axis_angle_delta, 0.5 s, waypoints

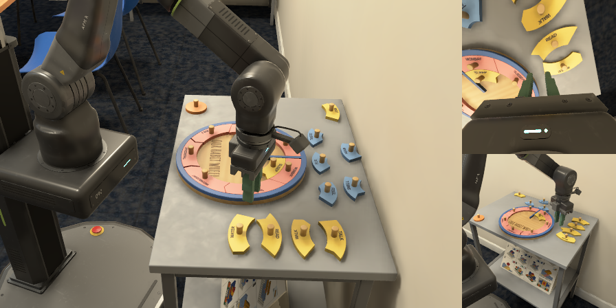R 546 -81 68, 0 1 -100, -7 -100 -1, 24. Camera 747 -783 681, -27 77 -59, 94 34 2

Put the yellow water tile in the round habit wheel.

position: -0.1 -6.2 -1.5; rotation: -0.28 0.09 -0.96 1.3
